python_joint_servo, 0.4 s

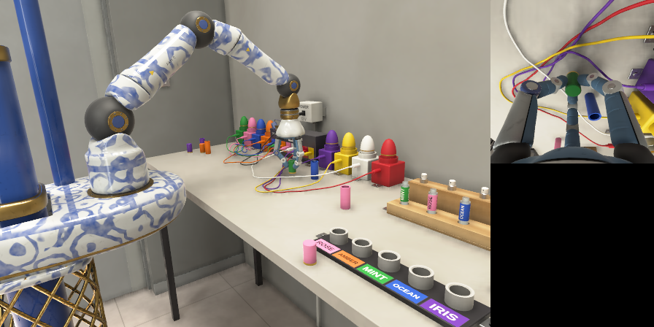R joints -11 46 -15 83 13 52 23, 603 11 49, 0 0 -100, 86 -51 1, 19, tips 0 -16 146, 16 9 147, -15 10 147. Torso joints 553. Base. Camera -74 -894 360, 47 84 -26, 86 -50 -7
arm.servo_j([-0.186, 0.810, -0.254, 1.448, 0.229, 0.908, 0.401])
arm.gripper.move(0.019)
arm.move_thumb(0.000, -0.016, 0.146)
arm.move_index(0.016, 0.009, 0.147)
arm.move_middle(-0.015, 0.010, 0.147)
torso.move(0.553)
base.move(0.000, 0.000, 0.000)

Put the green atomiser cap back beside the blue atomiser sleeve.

arm.servo_j([-0.200, 0.836, -0.274, 1.457, 0.259, 0.878, 0.380])
arm.gripper.move(0.005)
arm.move_thumb(0.000, -0.009, 0.143)
arm.move_index(0.002, 0.003, 0.141)
arm.move_middle(0.000, 0.003, 0.140)
